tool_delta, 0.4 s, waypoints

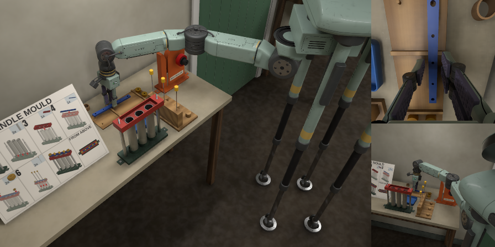R -318 961 1047, -5 100 -6, -73 0 68, 28. Base. Camera 1003, 1 73 69, 100 -1 0

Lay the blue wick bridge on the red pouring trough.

R500500509498501500500 B500500500
